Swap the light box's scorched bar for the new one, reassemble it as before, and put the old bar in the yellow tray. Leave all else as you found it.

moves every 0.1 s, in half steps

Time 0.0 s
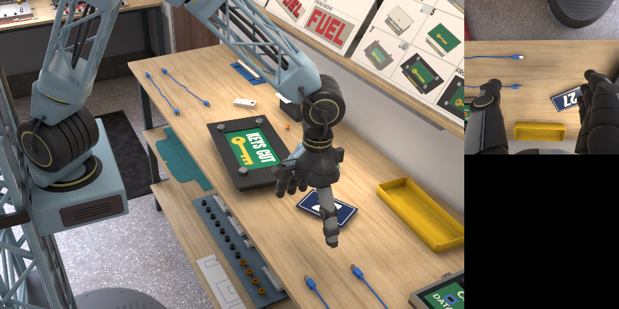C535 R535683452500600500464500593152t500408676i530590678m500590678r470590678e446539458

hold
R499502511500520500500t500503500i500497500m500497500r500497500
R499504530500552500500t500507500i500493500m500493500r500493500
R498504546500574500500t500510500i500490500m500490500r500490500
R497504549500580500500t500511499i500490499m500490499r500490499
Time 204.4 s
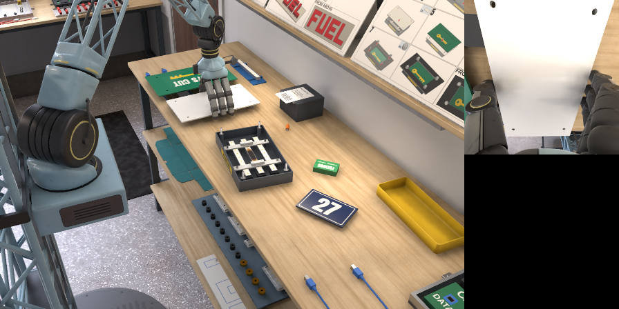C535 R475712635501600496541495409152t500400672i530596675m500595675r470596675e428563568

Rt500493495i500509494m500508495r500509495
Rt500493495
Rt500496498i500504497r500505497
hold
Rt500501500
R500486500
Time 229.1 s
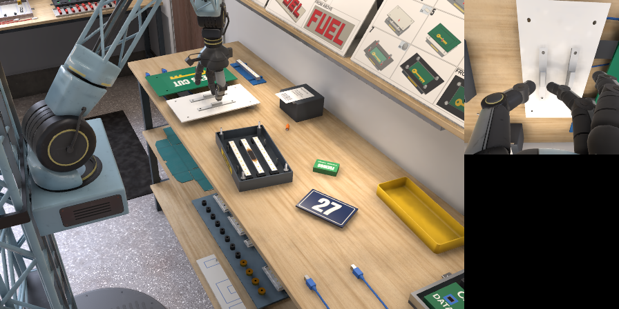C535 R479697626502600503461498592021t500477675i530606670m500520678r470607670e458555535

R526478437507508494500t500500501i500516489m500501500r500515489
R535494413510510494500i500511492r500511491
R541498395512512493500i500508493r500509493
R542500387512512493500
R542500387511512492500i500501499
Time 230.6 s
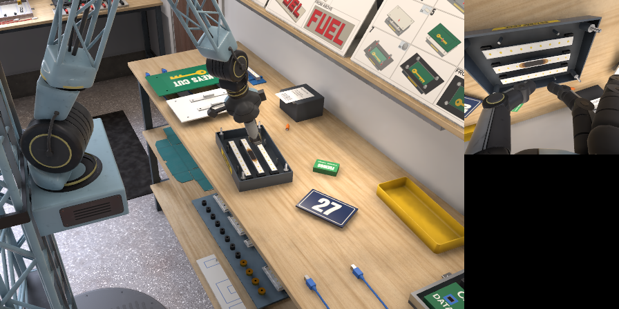C535 R510694551528592526486477596022t500476676i530623658m500521678r470624657e442534490

hold
hold
hold
Rt500495502m500505502
Rt500470505i500500499m500529505r500499501
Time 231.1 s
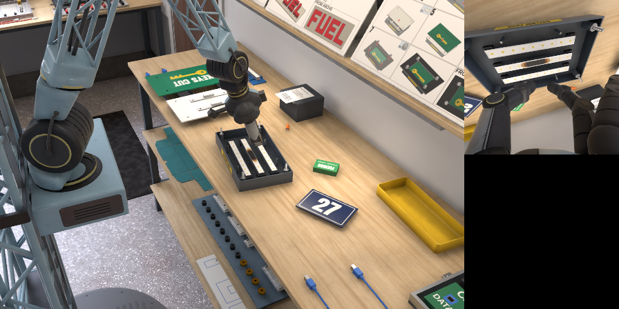C535 R510694551528592526486477596023t500476676i530623658m500522678r470624657e441534490

Rt500437499i500502497m500553501r500500499
Rt500420486i500501498m500575489r500497501
Rt500431478i500498499m500571478r500499499
Rt500455478m500547480
Rt500476485m500524486
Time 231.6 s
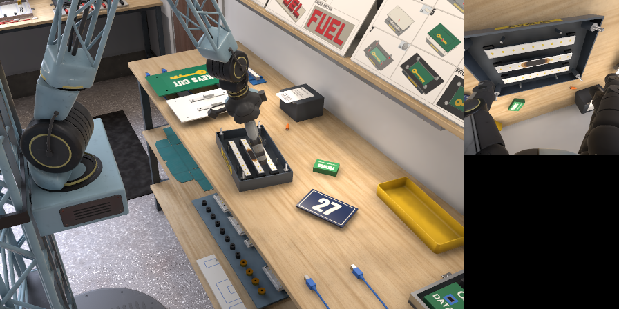C535 R510694551528592525486478596152t500392665i530618662m500610666r470620660e441534490

Rt500489492i500501498r500498500
Rt500494495
R500502500t500510508i500481513m500482512r500478515
R500516500t500513511i500484511m500484511r500483512
R500534500t500509508i500490506m500490506r500490506
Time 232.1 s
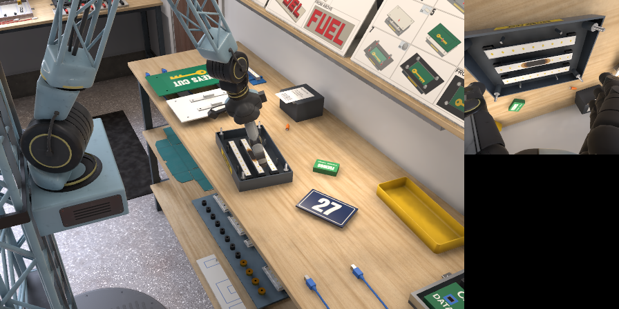C535 R510695550528593525486478597152t500388663i530607669m500606669r470607669e442535491

R499548502t500503502i500500499m500501499r500500499
R499550502r500503497
R500540500
R500526500i500501499m500501499
R497516507
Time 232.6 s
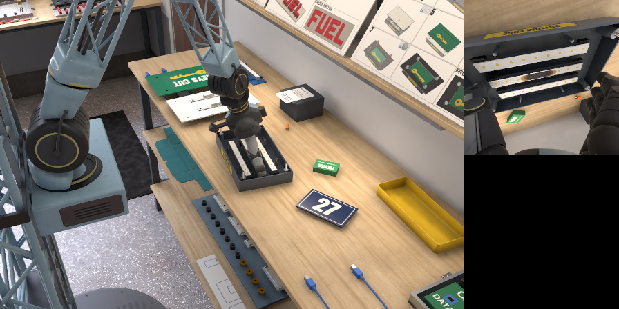C535 R510706551528593526486477596152t500391665i530606668m500607668r470607668e450539501

R497508516
R498504514
R498500508t500504503
R499496506
R499492506t500506505
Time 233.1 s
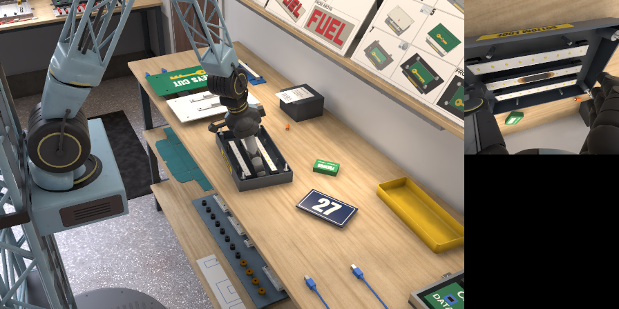C535 R509707553528593525486479597152t500387662i530607667m500607667r470607667e449539504

R500490504t500507505
R501486503t500508505
R503488504t500509505
R506494505t500509505
R505502504
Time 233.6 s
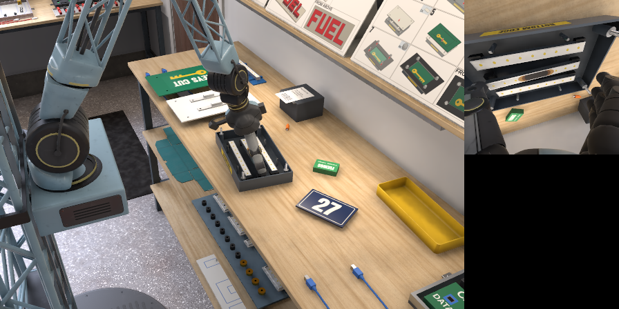C535 R510705552528593525486478597152t500389664i530607667m500607667r470607667e448538501

R503506504t500509505
R499504497t500509506
R500498491
R502496492t500508505
hold
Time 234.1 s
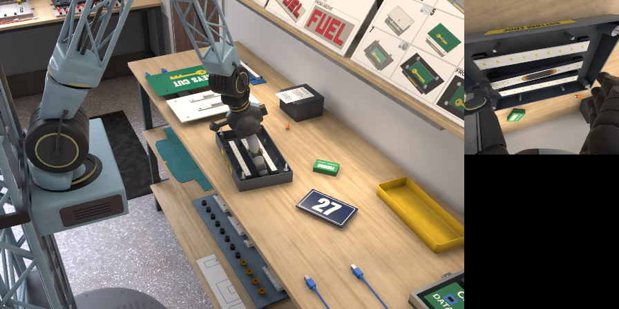C535 R511705551528593525486478597152t500393667i530607667m500607667r470607667e449539500

Rt500504502
R499500502t500503502
Rt500501500i500501499m500501499r500501499
R497506501496500498500t500500499
R495508502495500497500t500499499
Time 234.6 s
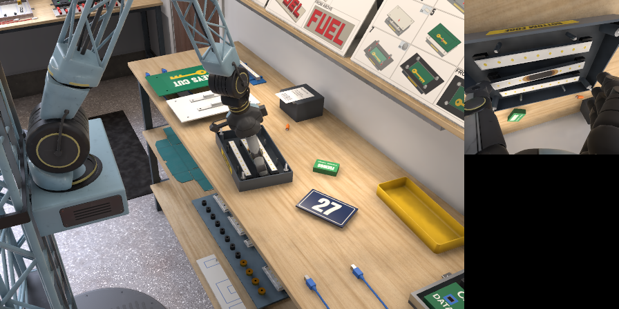C535 R510706551529593524486480597152t500394667i530607667m500608667r470607667e449539502

R496506503493500497500t500498499
R498506499491500496500t500498500
R496508500491500496500t500498499
R496508500491500496500t500498499
R498504499492500494500i500499501m500499501r500499501
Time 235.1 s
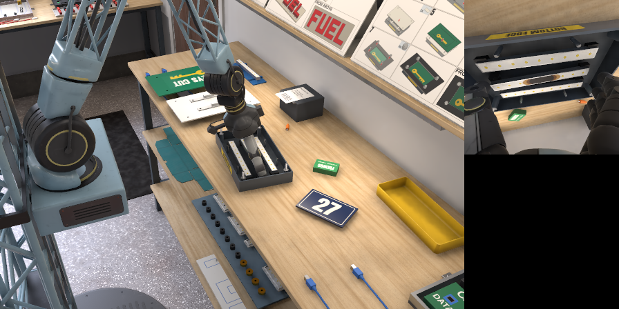C535 R510708550532593517485487598152t500391665i530608666m500608666r470608667e443539515

R497506501492500494500
R496510503489500495500
R496512503488500497500
R496510503489500495500
hold
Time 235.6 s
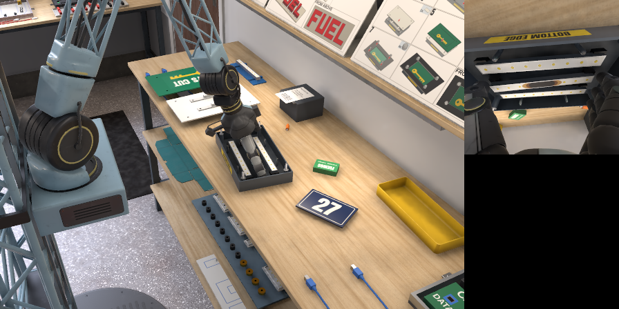C535 R509711551536593510484496599152t500391665i530607667m500607667r470607667e437541530

hold
hold
hold
Rt500504503i500498502m500497502r500497502
Rt500506505i500496504m500495504r500495504
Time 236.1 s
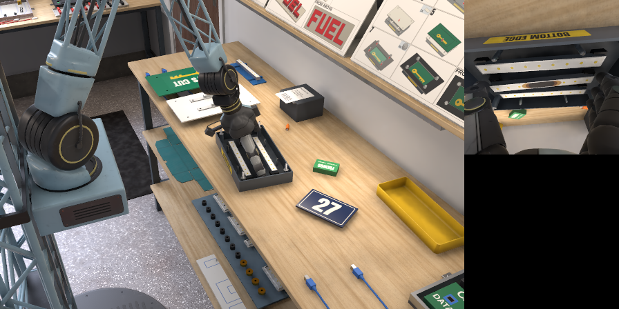C535 R509710551537593509484497599152t500391665i530607668m500607668r470606668e435542532

Ri500495504m500495504
Rt500502501i500494503m500495503r500495503
Rt500505502i500496502m500498501r500498501
Rt500505502i500496502m500498501r500498501
Rt500506504i500498501m500501500r500501500
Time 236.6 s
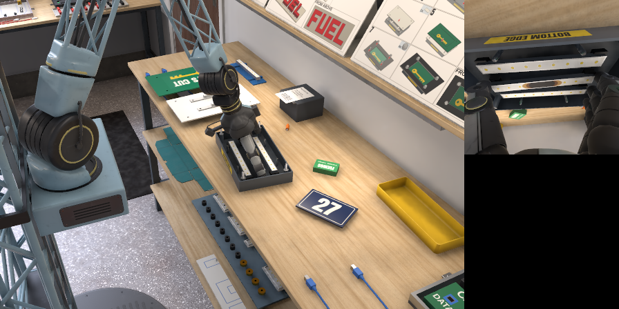C535 R509710551537593509485497599152t500394667i530603670m500601672r470601672e435542532

Rt500508505i500496502m500499501r500499501
Rt500510505i500495502m500497501r500497501
R500500500
R502502496i500494503
R503502495502500501500t500507504
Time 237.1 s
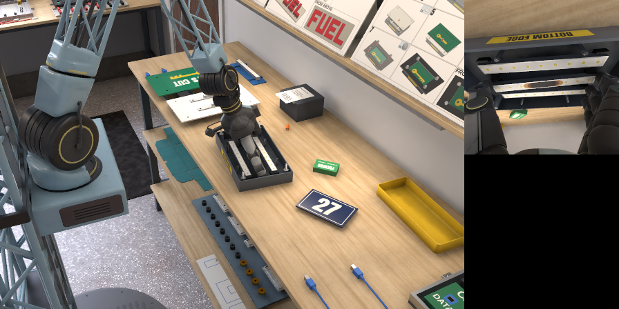C535 R509711550536593509485496599152t500397669i530605669m500598673r470598673e436542532

R503500493i500492504
R503500493502500501500i500491505
R502498496504500502500t500504502
R502498496
R501496498506500501500
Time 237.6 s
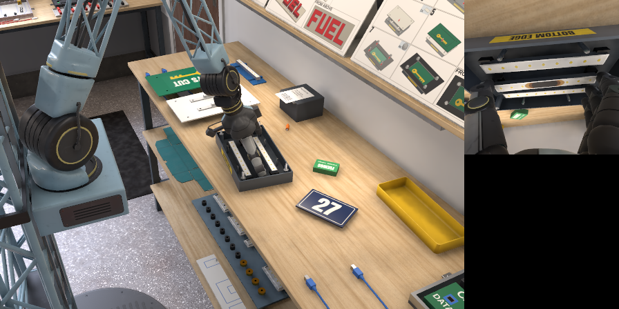C535 R509710549536593511485494599152t500399670i530606669m500598673r470598673e437541528

R500494500t500503502i500488506
R499494502
R497496505t500503502
R498496508
R499494506
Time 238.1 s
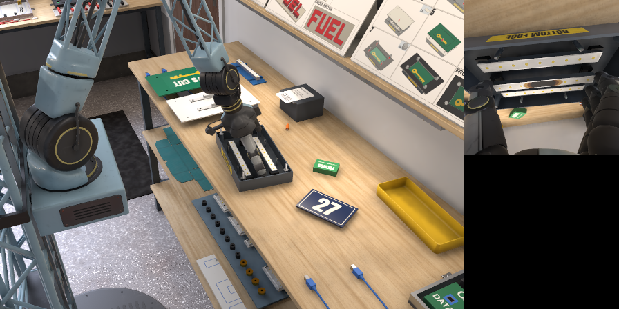C535 R509709551535593513485493599152t500396669i530604670m500598673r470598673e437540526

R498490504496500498500
R499490502494500499500
R499492502
hold
hold
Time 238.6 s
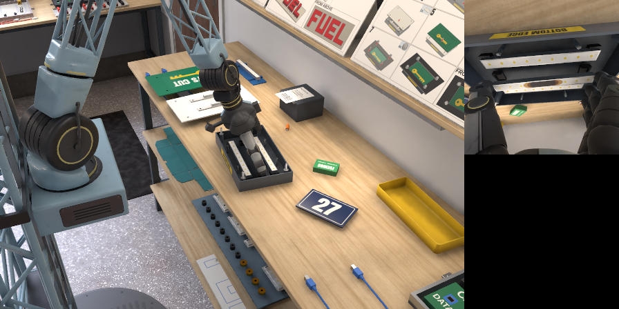C535 R509707551536593510485495599152t500396669i530604670m500598673r470598673e435539527

R499500502
hold
hold
R500504500502498501500
R502508501
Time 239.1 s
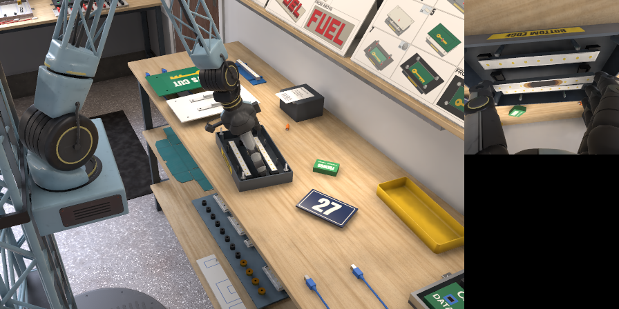C535 R509708551535593511484495599152t500396669i530604670m500598673r470598673e435539526

R503510499502498501500
R502510501t500504502
R500506500t500502501i500496502
Rt500499500i500501500
Ri500501499m500501499r500501499
